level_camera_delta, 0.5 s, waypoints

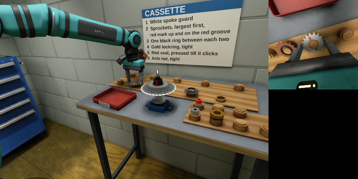R -26 311 801, 0 100 0, -81 0 59, 76. Base. Camera 351, -4 41 91, 100 10 0

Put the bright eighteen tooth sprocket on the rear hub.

R502482496500500500489 B500500500
